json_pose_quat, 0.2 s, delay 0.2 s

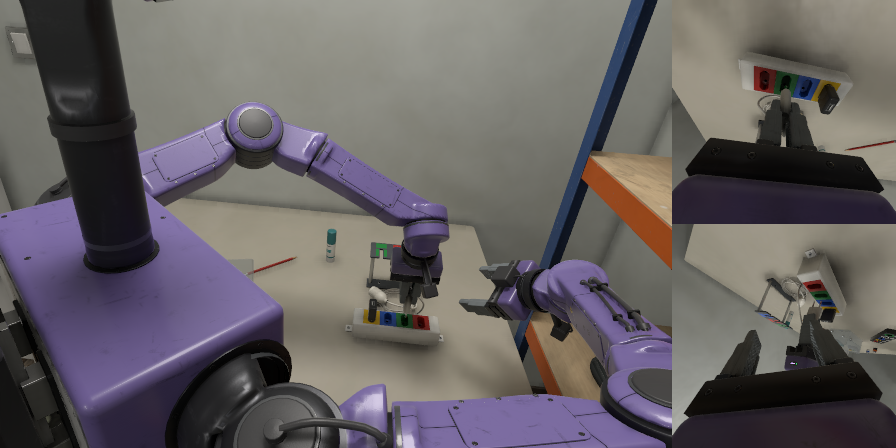R 620 -124 964, 23 79 -57, -87 -10 -49, 70. L 578 0 891, 19 17 -97, -67 75 0, 13. Base. Camera -55 -405 1468, 62 62 -49, 73 -68 6
{"right": {"position": [0.620, -0.124, 0.964], "rotation": [0.441, -0.727, 0.505, 0.148], "gripper": 0.070}, "left": {"position": [0.578, 0.000, 0.891], "rotation": [0.121, -0.354, 0.926, 0.045], "gripper": 0.013}, "base": [0.000, 0.000, 0.000]}

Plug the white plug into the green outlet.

{"left": {"position": [0.578, 0.000, 0.886], "rotation": [0.122, -0.353, 0.927, 0.044], "gripper": 0.000}}
